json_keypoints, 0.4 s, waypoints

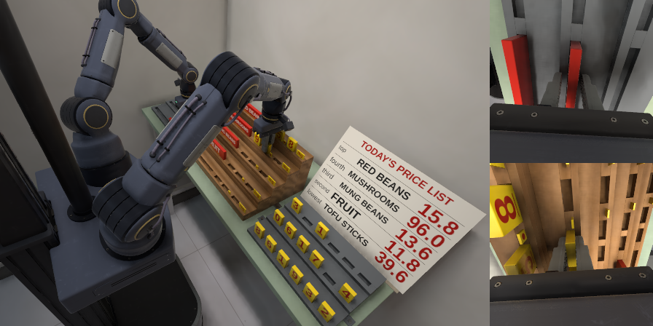R 556 -63 123, 0 0 -100, -100 -1 0, 11. L 455 347 22, -1 0 -100, 100 1 -1, 27. Base. Camera 26 -630 737, 45 59 -67, 83 -55 8
{"right": {"points": [555.8, -62.4, 243.0, 571.6, -62.6, 123.1, 540.3, -63.1, 123.0]}, "left": {"points": [455.6, 347.1, 141.6, 478.6, 347.1, 21.5, 431.3, 346.5, 21.8]}, "base": [0.0, 0.0, 0.000]}

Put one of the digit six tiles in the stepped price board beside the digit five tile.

{"right": {"points": [556.0, -62.7, 242.6, 579.8, -62.7, 122.6, 532.5, -63.4, 122.6]}, "left": {"points": [455.2, 347.7, 141.6, 465.5, 347.4, 21.6, 445.1, 347.2, 21.6]}, "base": [0.1, -0.1, 0.000]}
